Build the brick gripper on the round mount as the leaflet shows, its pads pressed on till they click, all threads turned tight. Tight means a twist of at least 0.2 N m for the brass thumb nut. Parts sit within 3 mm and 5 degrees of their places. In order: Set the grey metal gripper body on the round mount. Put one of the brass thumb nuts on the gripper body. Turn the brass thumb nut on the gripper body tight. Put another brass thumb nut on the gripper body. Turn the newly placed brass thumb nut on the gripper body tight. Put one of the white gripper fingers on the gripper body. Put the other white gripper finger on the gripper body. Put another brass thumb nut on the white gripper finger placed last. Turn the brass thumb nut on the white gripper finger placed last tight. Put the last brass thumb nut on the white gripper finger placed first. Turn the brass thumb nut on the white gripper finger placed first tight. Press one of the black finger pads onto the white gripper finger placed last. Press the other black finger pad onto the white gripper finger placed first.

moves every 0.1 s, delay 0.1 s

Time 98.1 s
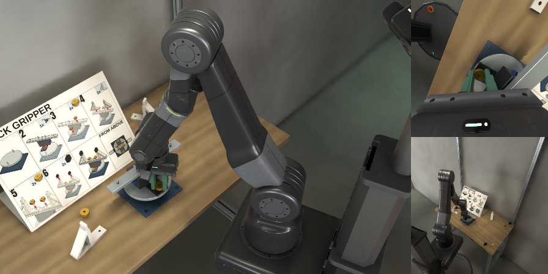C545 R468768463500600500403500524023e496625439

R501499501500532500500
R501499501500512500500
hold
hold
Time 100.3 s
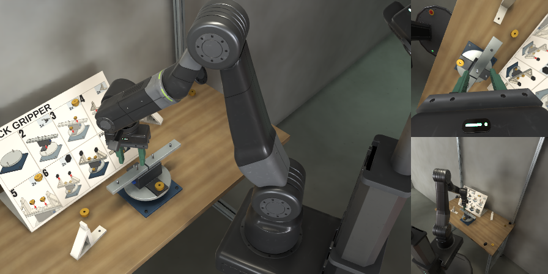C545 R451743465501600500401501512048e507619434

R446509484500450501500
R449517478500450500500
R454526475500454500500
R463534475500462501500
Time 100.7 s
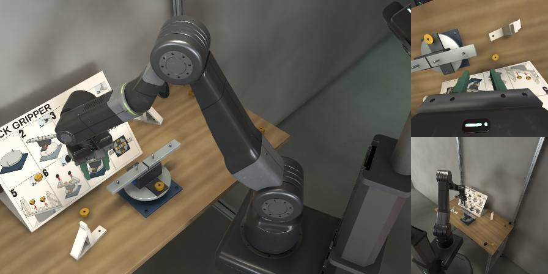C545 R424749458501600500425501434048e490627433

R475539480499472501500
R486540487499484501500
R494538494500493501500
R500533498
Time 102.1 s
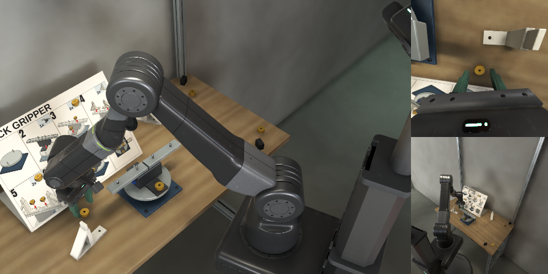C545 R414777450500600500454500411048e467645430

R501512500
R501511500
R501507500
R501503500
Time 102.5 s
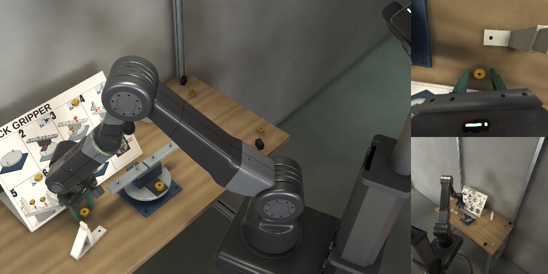C545 R414782450500600500454500411048e465648430

hold
hold
R501499501500499500460
R501499501500499500460
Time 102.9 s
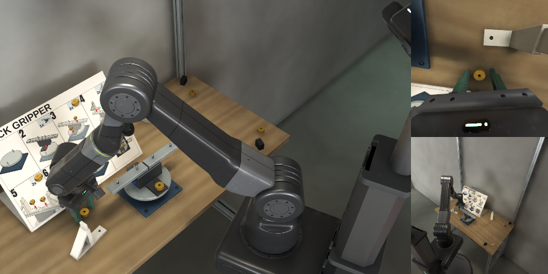C545 R414783450500600500454500411048e464649430

R501499500500500500460
R501499500500500501460
R501499500500500501475
hold
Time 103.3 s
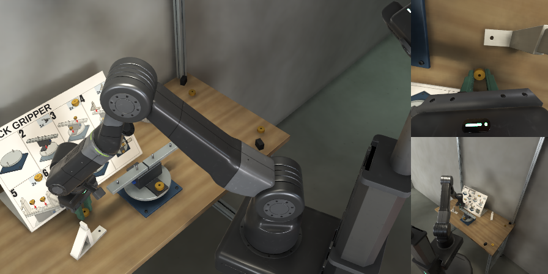C545 R414783450500600500455500411024e464649430

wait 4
R501494501
R502488502500498500500
R504478510500491500500
R507469519500483500500
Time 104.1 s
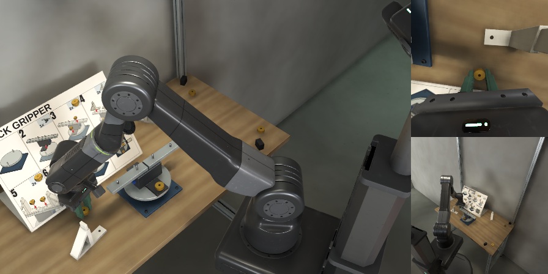C545 R414781450500600500456500410024e466647430

R512463531500471500500
R519463539500460499500
R526470542500453499500
R532479541500450500500
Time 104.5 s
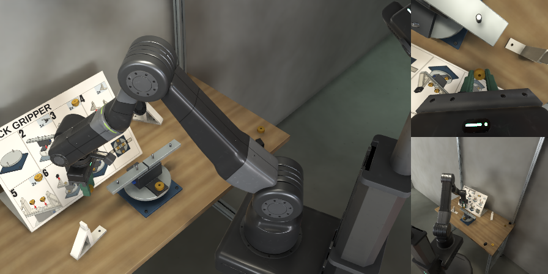C545 R419766463500600500496500400024e475638436

R538489536501449500500
R541496531501449500500
R541502523501453500500
R539506517500460500500
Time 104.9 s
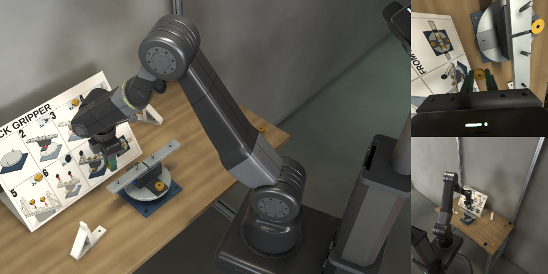C545 R434760479500600499566500425024e485632444

R530508510500471500500
R519508505501482500500
R509505501501492500500
R503501500500498500500
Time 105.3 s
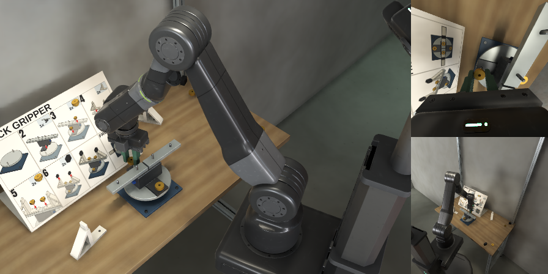C545 R447764484500600500592500462024e489631448

hold
hold
hold
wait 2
R501501499
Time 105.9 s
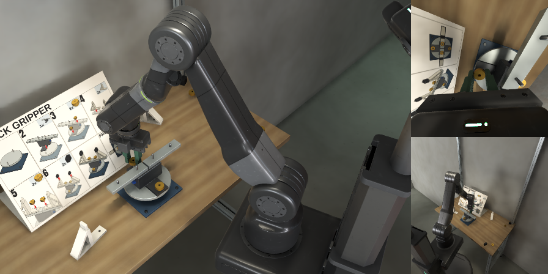C545 R448764484500600500593500463024e489631448

R502502499
R502504499501500500500
R501506499
R500506499
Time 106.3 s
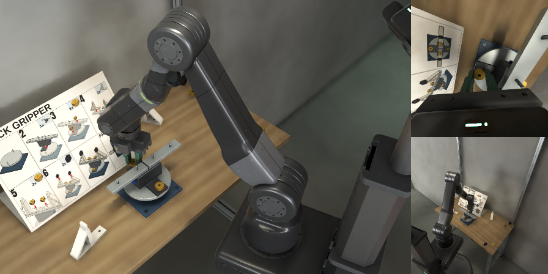C545 R448766484500600500593500463024e489631448

R501506500
R501503500
hold
hold
R501502500500523500500
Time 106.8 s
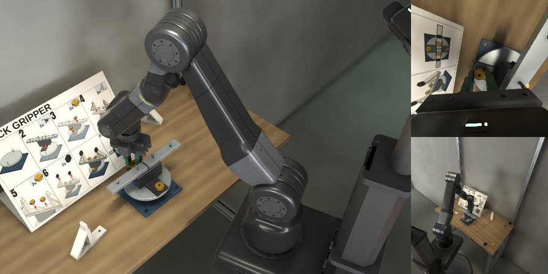C545 R448767484500600500593500463024e487632449

R501502500500546500500
R501502500500554500500
R501501500500555500500
R501501500500555500500
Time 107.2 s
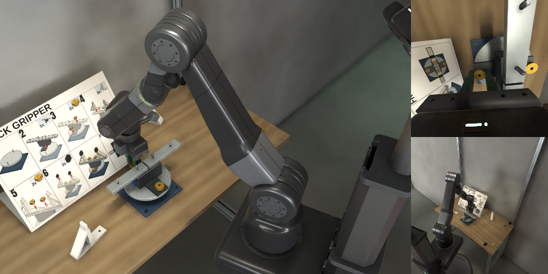C545 R448767484500600500561500421024e487632449

R501501500500555500500
R501501500500555501500
R501501500500555501500
R501501500500555500500
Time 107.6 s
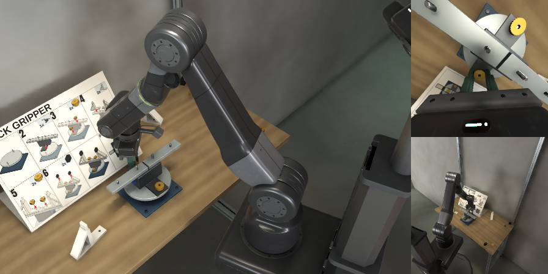C545 R448767483500600500484500401024e487632449

R501501500500555500500
R501501500500555500500
R501501500500556500500
R501501500500556500500
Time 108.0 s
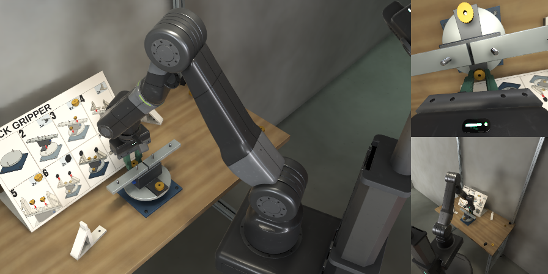C545 R448767483500600500417501444024e487632449

R501501500500555501500
R501501500500555501500
R501501500500555500500
R502501500500555500500
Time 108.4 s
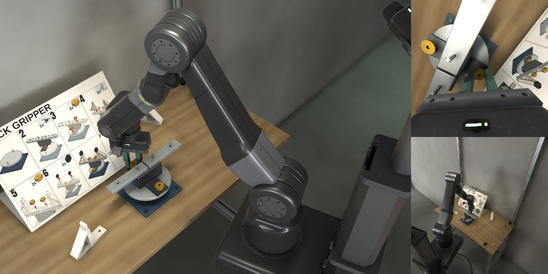C545 R448768483500600500403500524024e487632449

R502501500500555500500
R502501500500556500500
R502501500500556500500
R502501500500555500500
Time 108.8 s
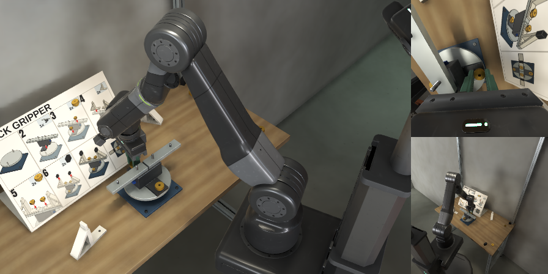C545 R448768483500600500451500587024e487632449

R502501500500551500500
R502501500500533500500
hold
hold
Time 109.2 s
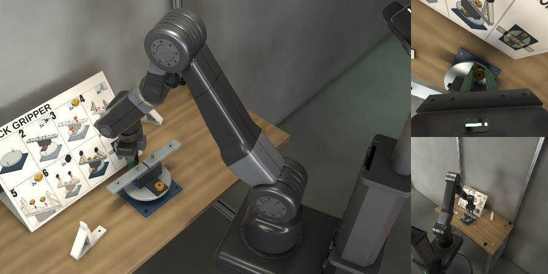C545 R448768484500600500517500598024e487632449

hold
R502501500500500500510
R502501500500500500507
hold
hold
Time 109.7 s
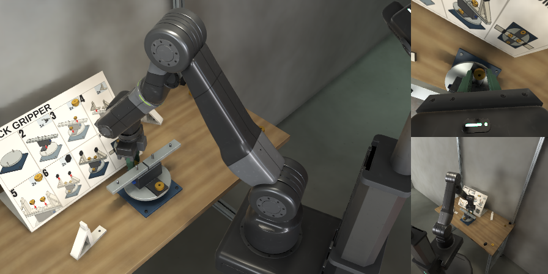C545 R448768483500600500519500598032e487632449

R501499500500487500500
R500500499500464500500
R500500500500449500500
R500500500500444500500
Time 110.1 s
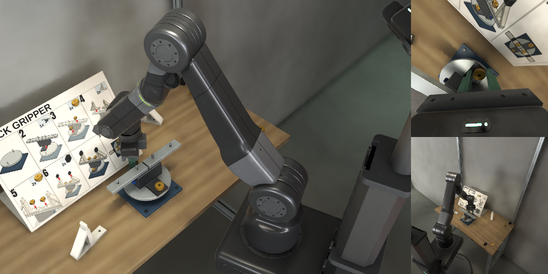C545 R448768484500600500484500599031e487633449

R501499500500442500500
R501499499500442500500
R501499499500443500500
R501500500500443500500
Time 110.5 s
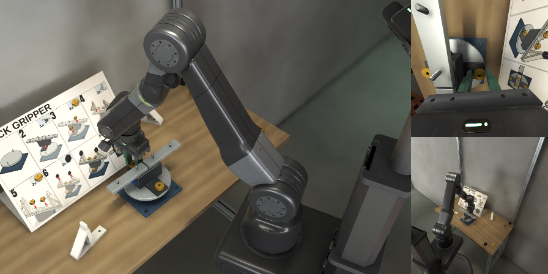C545 R448768484501600500414500552031e487633449

R501500500500442500500
R501500500500442500500
R500499499500442500500
R500499499500443500500
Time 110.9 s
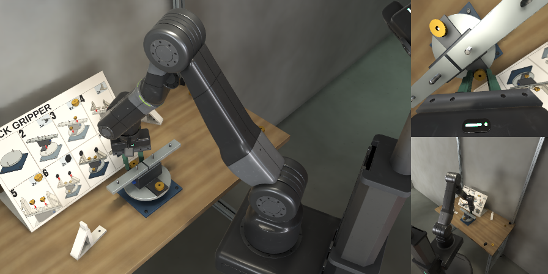C545 R448768484500600500405500468031e486633449

R501499500500443500500
R501499500500442500500
R501499500500442500500
R501500500500443500500
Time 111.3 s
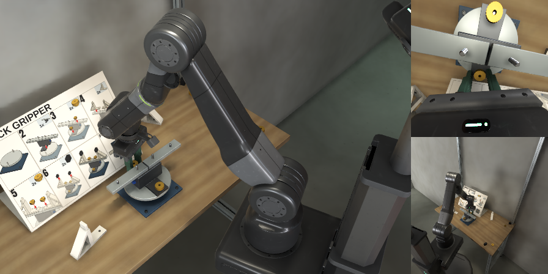C545 R448768484500600500464500407031e487633449

R501500500500443500500
R500499499500442500500
R501499499500442500500
R501500500501443500500
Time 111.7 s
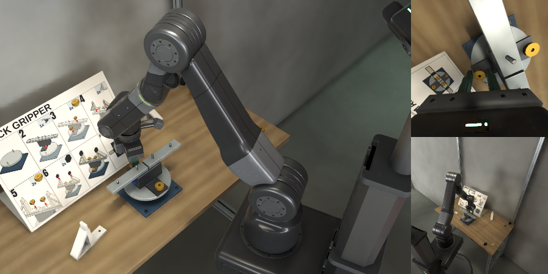C545 R448768484500600500548500412031e487633449

R501500500501443500500
R501499499500442500500
R501499499500442500500
R500499500500443500500
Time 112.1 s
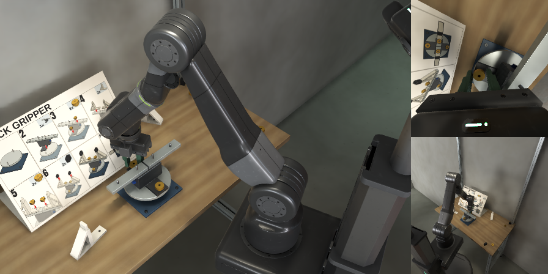C545 R448768483500600500598500480031e487633449

R500499500500443500500
R501500500500442500500
R501500500500455500468
R501499500500479500500
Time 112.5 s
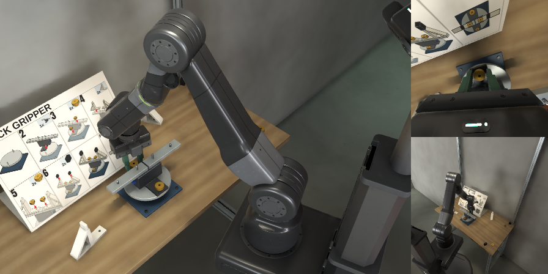C545 R448768484500600500580500560031e487633449

R501499499500495500500
hold
hold
hold
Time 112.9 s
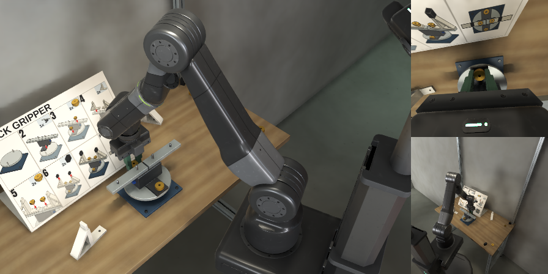C545 R448768483500600500573500568023e487633449

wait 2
R501499500500524500500
R501499500500548500500
R501499500500557500500
R501499500500557500500
